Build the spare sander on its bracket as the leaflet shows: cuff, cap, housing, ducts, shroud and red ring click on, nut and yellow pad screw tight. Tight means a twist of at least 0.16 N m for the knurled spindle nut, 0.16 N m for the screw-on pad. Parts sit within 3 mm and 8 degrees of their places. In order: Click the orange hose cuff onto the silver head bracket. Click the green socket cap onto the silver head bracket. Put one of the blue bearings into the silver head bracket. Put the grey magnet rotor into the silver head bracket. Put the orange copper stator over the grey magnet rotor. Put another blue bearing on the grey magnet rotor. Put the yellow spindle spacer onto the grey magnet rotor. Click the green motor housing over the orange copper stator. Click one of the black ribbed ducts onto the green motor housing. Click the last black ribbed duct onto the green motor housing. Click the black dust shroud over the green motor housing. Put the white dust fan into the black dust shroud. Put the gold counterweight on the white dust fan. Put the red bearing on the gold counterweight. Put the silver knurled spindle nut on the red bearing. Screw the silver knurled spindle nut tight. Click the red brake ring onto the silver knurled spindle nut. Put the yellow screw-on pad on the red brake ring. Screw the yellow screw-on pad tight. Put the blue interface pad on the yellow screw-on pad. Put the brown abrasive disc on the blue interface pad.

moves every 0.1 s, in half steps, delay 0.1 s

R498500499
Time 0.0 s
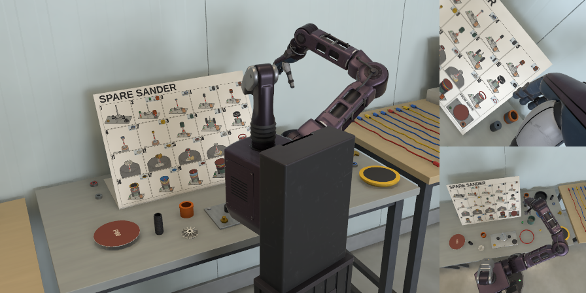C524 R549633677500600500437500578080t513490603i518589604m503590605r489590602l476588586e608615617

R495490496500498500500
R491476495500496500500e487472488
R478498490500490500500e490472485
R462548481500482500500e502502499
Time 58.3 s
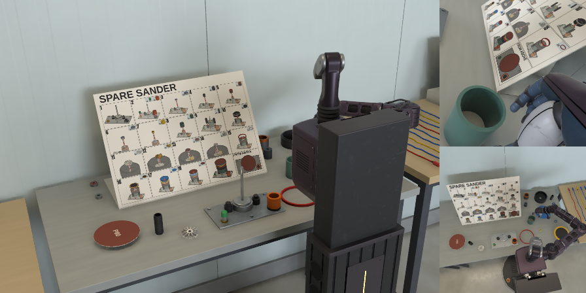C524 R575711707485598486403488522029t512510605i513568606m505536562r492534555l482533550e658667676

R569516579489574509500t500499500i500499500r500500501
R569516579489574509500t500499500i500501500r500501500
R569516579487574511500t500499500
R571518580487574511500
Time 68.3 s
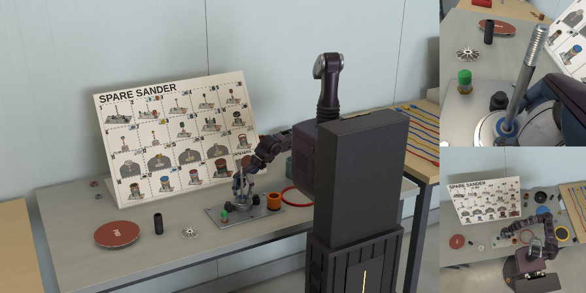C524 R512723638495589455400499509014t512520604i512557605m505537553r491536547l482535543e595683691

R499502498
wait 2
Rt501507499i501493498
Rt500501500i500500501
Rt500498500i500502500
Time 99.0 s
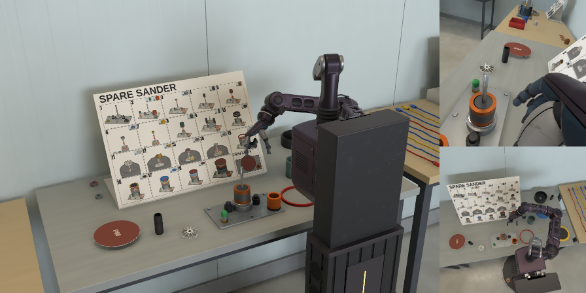C524 R528692663511588454403499476047t513498604i512579605m505537562r492534555l482533550e610668695

R567524595500522500500e578506486
R567524595502522501500e575504483
R567526595501522498500e565508483
R568526593501522498500e557504482
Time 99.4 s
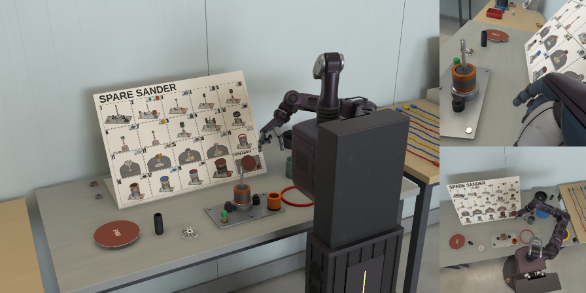C524 R541698682504588452400499491047t513498604i512579605m505537562r492534555l482533550e626670692

R572526586501522498500
R580526578502522499500
R589524562502522501500
R595524545502522501500
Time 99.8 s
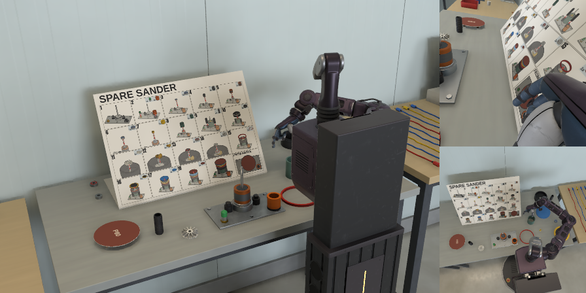C524 R556703700497588453400500507047t513498604i512579605m505537562r492534555l482533550e638671688

R605524533501522498500
R612524524501522498500
R615524519500522500500
R616526517500522500500e572480443
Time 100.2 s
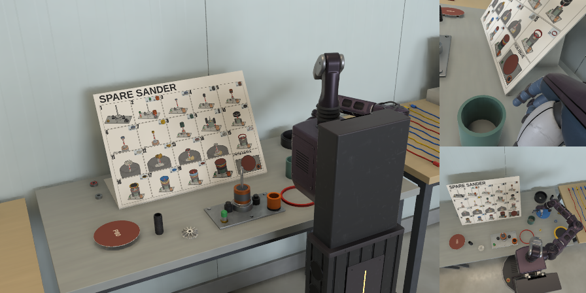C524 R577708708489588454402500522047t513498604i512579605m505537562r492534555l482533550e653671680

R614526517501522498500
R616524517501524498500
R616526515501524498500
R616526517500522500500
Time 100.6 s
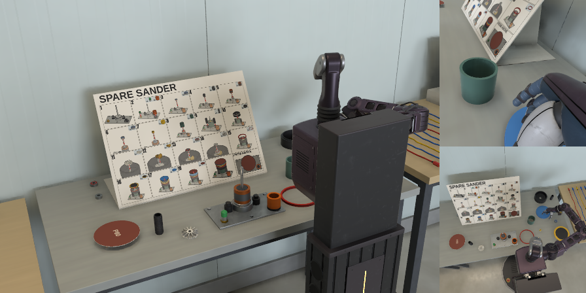C524 R600713712482588456407500537047t513498604i512579605m505537562r492534555l482533550e665668669

R616526517500522500500
R614524517500522500500
R600520515501520498500
R574516510501514498500
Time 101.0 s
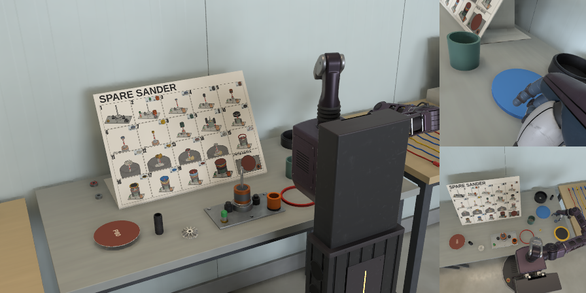C524 R623718715475588460414499551047t513498604i512579605m505537562r492534555l482533550e672665661

R542510505501508498500
R516504502
hold
hold
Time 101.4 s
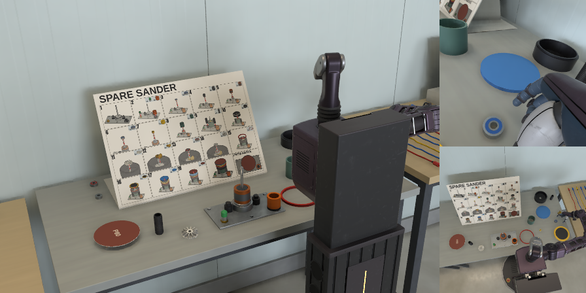C524 R634721717473588462418499558047t513498604i512579605m505537562r492534555l482533550e673664659

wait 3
R496500499
hold
hold
R498498499
hold
hold
R490508497t500512500i500489500
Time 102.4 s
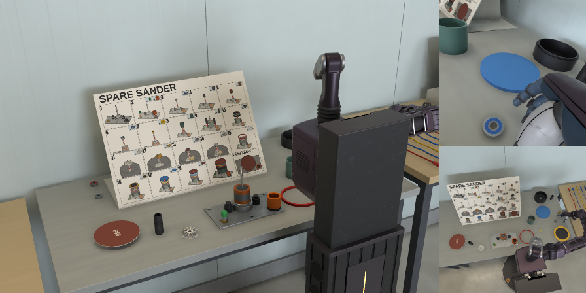C524 R633721717473588462418500557047t513498604i512579605m505537562r492534555l482533550e673664660

R483516495t500505501i500496501
R469532492t500504500i500498500
R463540490t500503500i500498500
R471544492t500502499i500494499
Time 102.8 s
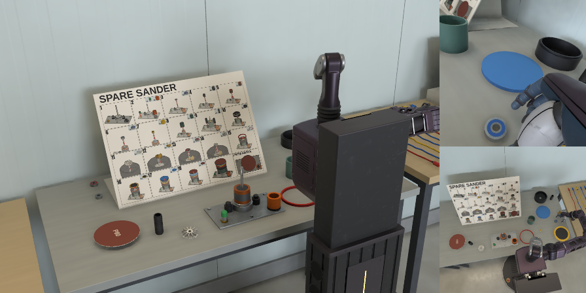C524 R630724717473588462418500557038t513505605i512574606m505537562r492534555l482533550e672665660

R485540496t500503500i500498500
R496528499t500503500i500497500
R499516498t500504500i500497500
R499506498t500509499i501491499m500500498r500500498l500500499
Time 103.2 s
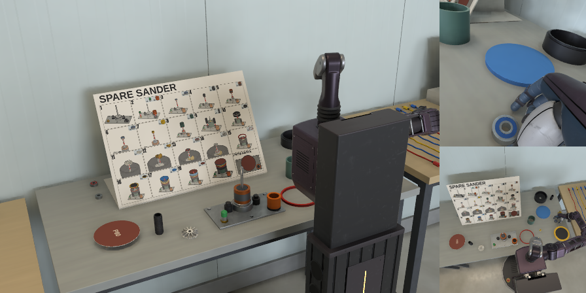C524 R627732716473588462418500557033t513508605i512571606m505537562r492534555l482533550e671668662

R499504498498500499500t500514499i501486499m500500497l501500498
Rt500515498i501486498r500500497
R498504499t499509499i500492499m500500497l501500498
Rt499505499m500500497r500500498l500500498
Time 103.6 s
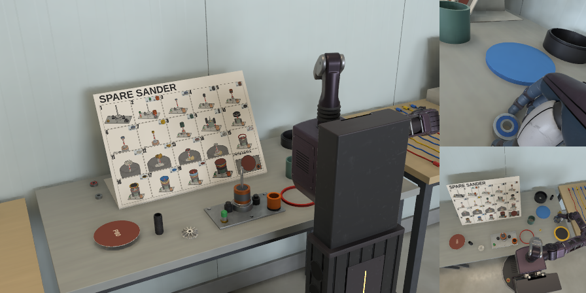C524 R627732716473588461418500557017t514518604i514560605m505537559r492534553l483533548e671668662

Rt499506499i500494499r500500498l500500498
R500498500t500510498i501490498m500500497r500500498l500500498
Ri501489498r500500498l500500498
Rt500511498i501489498m500500498r500500498
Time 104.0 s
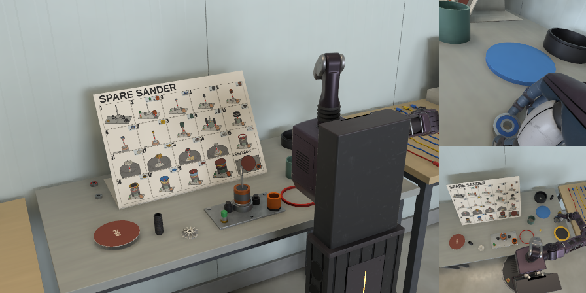C524 R627732716473588461418500557015t514520604i513559605m505537556r492534551l482533546e671668662

Rt500507499i500493499m500501498r500500498l500501498
Rt500504500i500497500r500501498
R498498499m500501500
Ri500496499m500500501r499502500l500501500
Rt500506499i500494499
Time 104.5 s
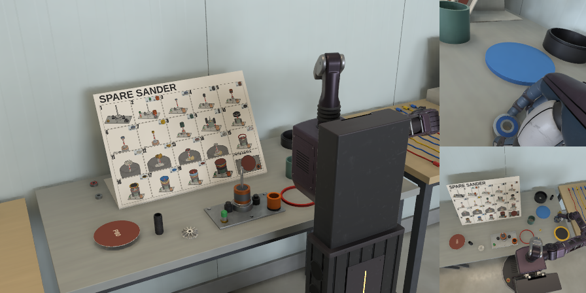C524 R627732716473588461418500557016t513520604i513559605m505538554r492535548l482534544e671668662

R497494497
R489472493500498500500
R475448485500494500500
R445444466500486500500
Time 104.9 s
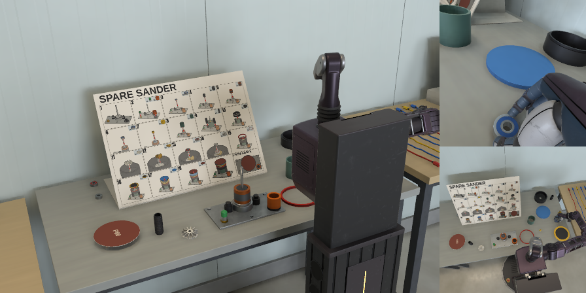C524 R626730715473588461418500557015t513520604i512558605m505537554r491536549l482535544e671667661

R417454448500480500500t501508499i501493499m500500501l500500501
R401462439500474500500t501509498i502491498m500499500l501500500
R397464438500474500500t501510498i502490498m500500499r500500499l500500499
R395464438500474500500t501511498i502488497
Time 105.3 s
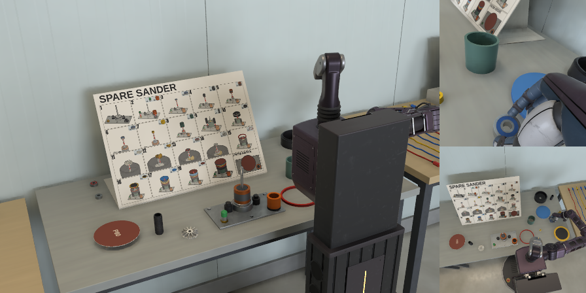C524 R610720705480588458410501544014t513521604i513558605m505537555r491536549l482535544e673664660

R397464436499474502500t501512497i501487496
R397464436499474502500t501513497i501486496m500501499r500501499e474510534
R397464436499474502500
R397464438500474500500i502487497
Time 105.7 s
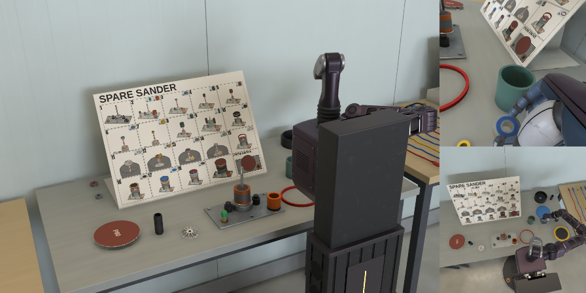C524 R590713693487588455404500528014t513521604i512558605m505538553r491536548l482535543e669666665

R397464436500474500500
R397464436500474500500
R397464436499474502500e425514560
R397464436499474502500t501511497i502489497l500501500e415508562
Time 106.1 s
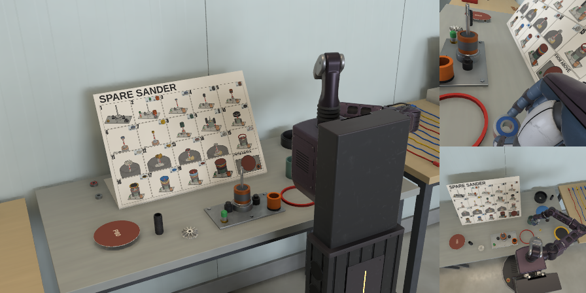C524 R570706680496588454400501510015t513521604i513558605m505538553r491537547l482535543e659670675

R399466437499474502500t501510498i502490498e405504559
R398464435500474500500t501508498i501492498
R396464434500474500500t500506499i500495499r500499500l501500500
R398464435500476500500i500494499m500499501r500499501l501499501
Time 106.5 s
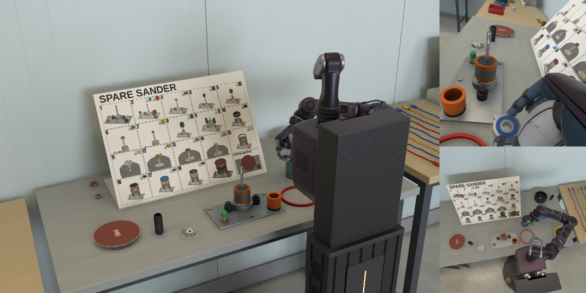C524 R553700669503588453400500494015t513520604i513558606m505538553r491537547l481535543e639671688

R398466435499476502500
R399464437499476502500t501507498i501492498
R400464435499474502500t501509498i501491498e369478510
R400466435500474500500t501510498i501490497r500500499l500500499
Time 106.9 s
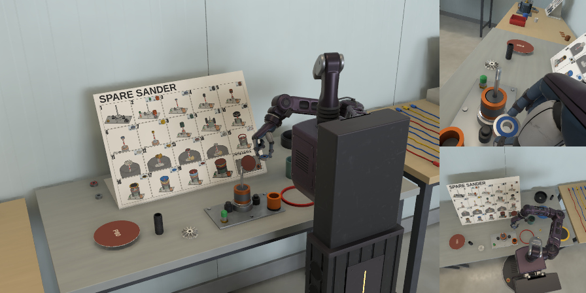C524 R530692655513588455403500474015t513520604i513558605m505537554r491536548l482534544e613670694

R405468439500476500500t501512497i501489497m500500499
R425474450499482502500t502513497i502488497r500501499l500501499
R447480465499488502500t502514497i502487497
R474490482
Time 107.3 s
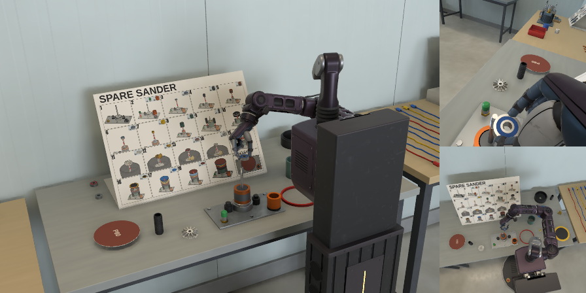C524 R513687645520588457409501459014t513520604i513558605m506537553r491536547l482535543e588666693

R492496492t501509498i501491498
Rt500505499i501494499
Rm500500501r500499501l500499501
Rm500500502
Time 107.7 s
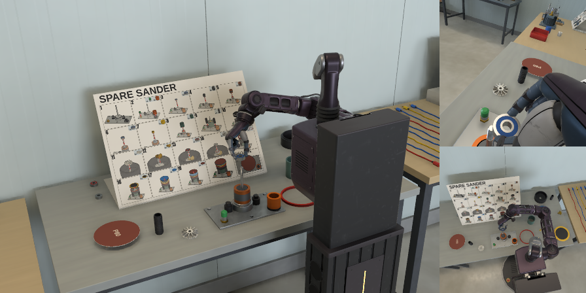C524 R511686643520588457409500458014t513520604i513558605m506537553r491536547l482535543e584665691

Rl501499502
hold
R501500498
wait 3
R501504490
R501508480502498501500
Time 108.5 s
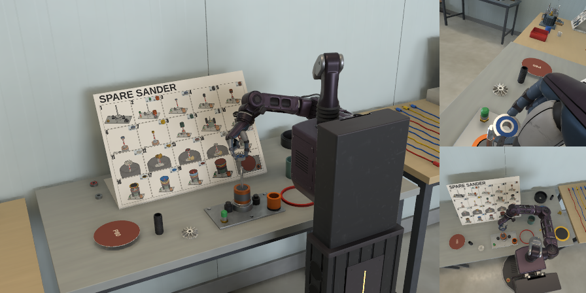C524 R511686643520588457409500458015t513520604i513558606m505537555r492535548l482534545e584665691

R502516471
R500520469502500501500
R500522477
R501520490
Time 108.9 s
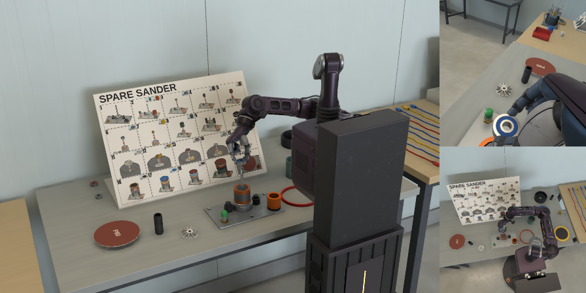C524 R512689639520588458409500458015t513520604i513558606m505537555r492535548l482534545e584666691

R501514496
R501510498
hold
hold
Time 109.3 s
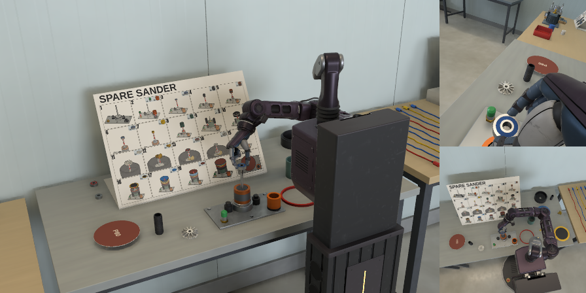C524 R512692638520589458409500458015t513520604i513558606m505537555r492535548l482534545e584668691

hold
R499512498
R499528498e504506501
R499552498e506520500
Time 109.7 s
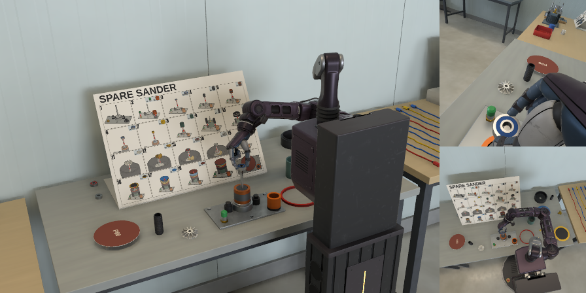C524 R512692638520589458409500458015t513520604i513558606m505537555r492535548l482534545e584669691

R501568498e505536495
R501572498
R501562498
R499542498i500493498r500500501
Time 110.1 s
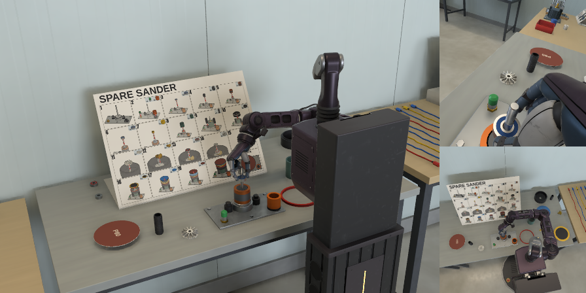C524 R512705638520588458409500458015t513520604i513558606m505537555r492535548l482534545e585675690

R499522498t501506499i500494499
hold
R501502498
Rm500500501
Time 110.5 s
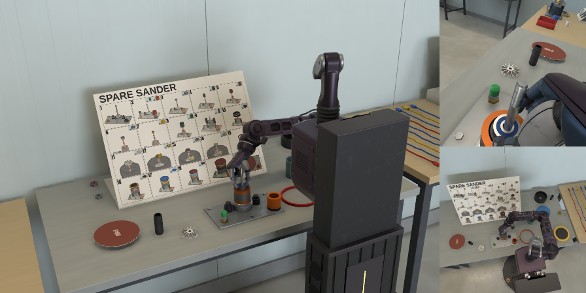C524 R512711638520588458409500458015t513520604i512558606m506537555r492535549l482534545e585679690

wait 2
Rt500503499i500497499
R499500498t500499500i500499500m500500499
Rt500498500i500502500
Rt500496500i500504500
Rt500491500i500510500m500500502r500500501l500500501
Rt500492500i500511500m500499505r500499504
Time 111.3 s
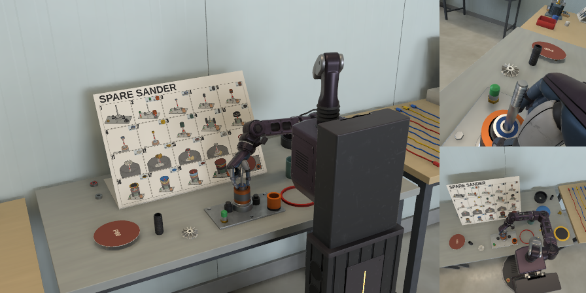C524 R512711638520589458409500458018t513518604i512559605m506537555r492535549l482534545e586679690

Rt500496500i501509499m500500505
Rm500500505r500499504l500500501
Ri500499500l500500501
R501498498i500497501l500500501
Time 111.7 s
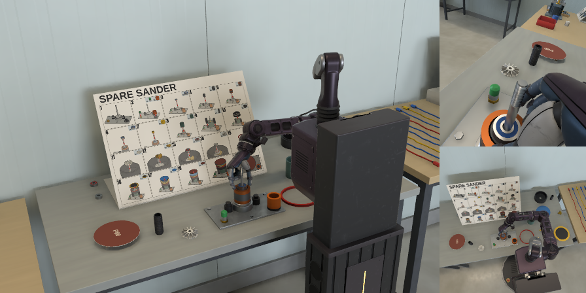C524 R512711638520589458409500458029t513511604i513570605m506537560r492534553l482534546e586679690

R501490498r500500501l500500501
R499474498i500498500m500500501l500500501
R499448498l500500501
R499418498l500500501
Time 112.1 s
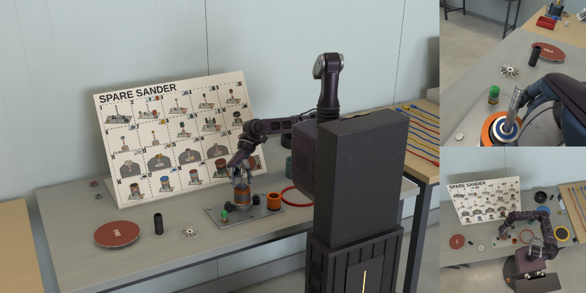C524 R512709638520589458409500458028t513512604i513567606m506537562r492534555l482534547e585677690

R504402501l500500501
R513406506l501499502
R529426514501504498500l500500501
R549450526500506500500l500500501e552466516
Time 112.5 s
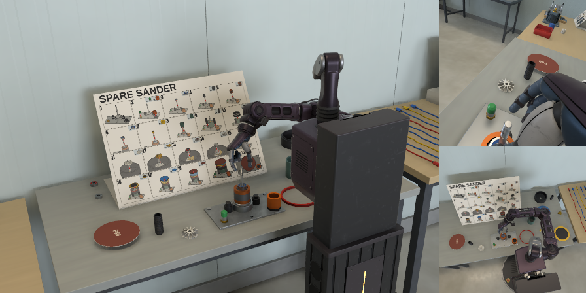C524 R513692639520589458409500458028t513512604i513567605m506537562r492534555l482534549e585668691

R567478537500508500500l500499501
R582500548500508500500l500499500
R593516553500510500500l501499500
R599524556498510499500
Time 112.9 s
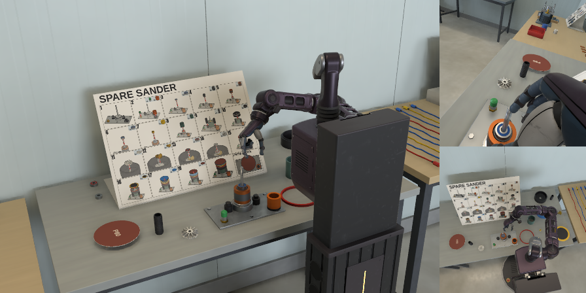C524 R525685646517589457407500463028t513512604i513567605m506537562r492534555l482533550e599665695

R599526556499512498500
R597528556501510498500
R595530553501510498500e618508472
R593536553501510498500
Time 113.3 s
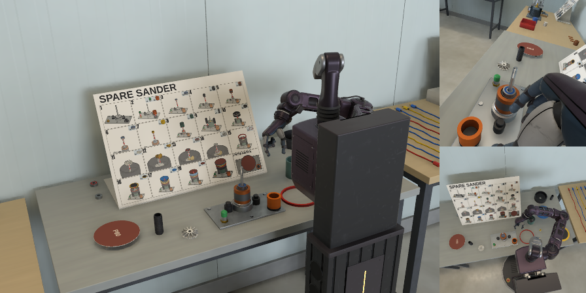C524 R544690657513589456404500471028t513512604i513567605m506537562r492534555l482533550e624669693

R591542552501510498500
R590548552500510500500
R588552549500510500500
R588556549501510498500
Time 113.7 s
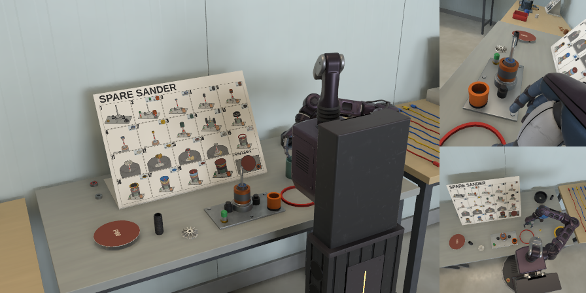C524 R561697667511589455403500477028t513512604i513567605m506537562r492534555l482533550e645671685

R588558549501510498500
R586556551501510498500
R586556551501510498500
R582556548501508498500
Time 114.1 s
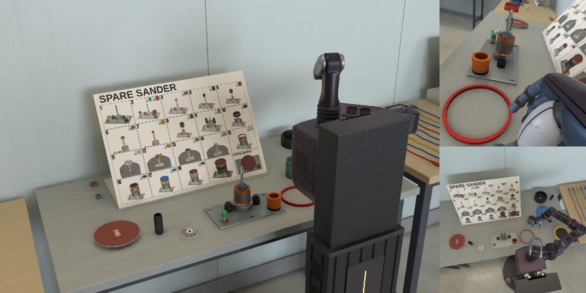C524 R581710678507588454401500485028t513512604i513567605m506537562r492534555l482533550e659672674

R572548541500508500500
R552534531
R531520517501504498500
R512510508
